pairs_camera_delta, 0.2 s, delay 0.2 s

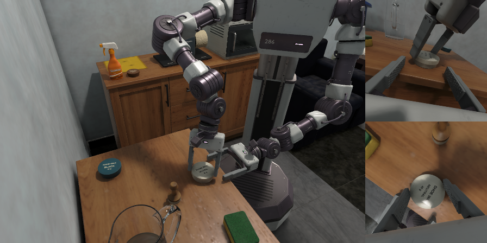R 69 169 809, -9 96 27, -95 -16 25, 79. L 125 162 842, -91 25 -33, -42 -53 74, 97. Camera 642, -1 -81 -58

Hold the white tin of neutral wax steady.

R: position x=+0 y=-8 z=-6 rotation rx=-0.1 ry=+0.0 rz=+0.0 grip=-9 | L: position x=-33 y=+11 z=-12 rotation rx=+0.0 ry=-0.1 rz=+0.0 grip=-2
